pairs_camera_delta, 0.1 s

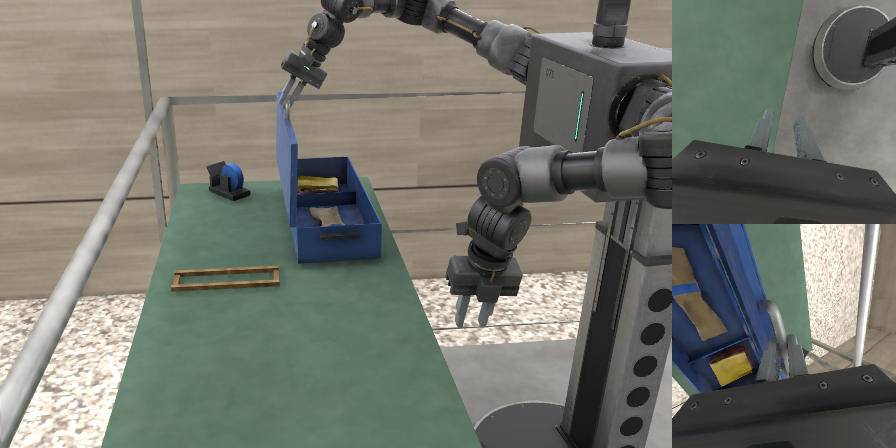R -131 -321 1765, -51 80 31, -85 -41 -32, 12. L 232 162 1155, -9 81 58, 99 3 10, 30. Base. Camera 786, 0 -91 -41

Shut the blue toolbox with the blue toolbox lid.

R: position x=+26 y=+1 z=+4 rotation rx=-0.2 ry=-0.9 rz=+0.8 grip=-3 | L: position x=+0 y=+0 z=+0 rotation rx=+0.0 ry=+0.0 rz=+0.1 | base forward=+0 left=+0 turn_left=+0.0
